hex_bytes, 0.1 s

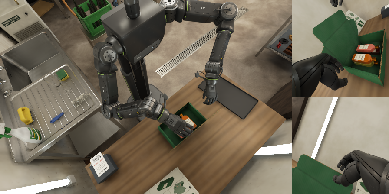R 127 623 141, 63 78 -7, 56 -51 -66, 23, tips 13 22 105, 18 57 106, 4 57 105, -11 58 102, -23 59 92. L 279 788 336, -8 99 -13, -3 13 99, 22, tips 13 -23 103, 18 -57 105, 3 -58 105, -11 -60 102, -23 -62 92. Base. Camera 945, -9 90 43, 99 10 0

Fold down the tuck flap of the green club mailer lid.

7FA82D8297F380D805B7180080080080080080080080080080080080080080080079779775586D8D96ADA89800800800800800800800800800800800800800800800800800800
